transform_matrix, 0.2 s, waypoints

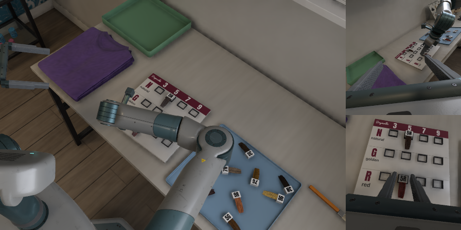R 523 162 47, 52 3 -85, 5 -100 0, 42. L 371 458 258, 74 -58 -34, -65 -75 -14, 128. Base. Camera 100 -334 1103, 42 34 -84, 66 -75 2
right matrix: 0.853 0.049 0.519 0.523 0.040 -0.999 0.028 0.162 0.520 -0.003 -0.854 0.047; gripper: 0.042
left matrix: 0.175 -0.648 0.742 0.371 -0.322 -0.750 -0.578 0.458 0.930 -0.137 -0.340 0.258; gripper: 0.128
base: 0.000 0.000 0.000

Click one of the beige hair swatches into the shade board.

right matrix: 0.854 0.043 0.519 0.526 0.041 -0.999 0.016 0.152 0.519 0.007 -0.855 0.068
left matrix: 0.174 -0.647 0.742 0.371 -0.323 -0.749 -0.578 0.458 0.930 -0.139 -0.340 0.258
